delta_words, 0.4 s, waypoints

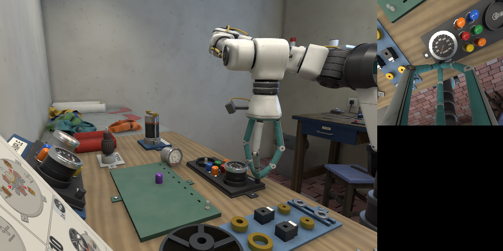R 181 236 545, -1 100 0, 50 0 87, 0, tips 0 -5 199, 5 4 199, -5 4 199. Camera 1126, 0 20 98, 100 -1 0

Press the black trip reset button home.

R up 3 tipaway 0t500507498i490494498m509494498
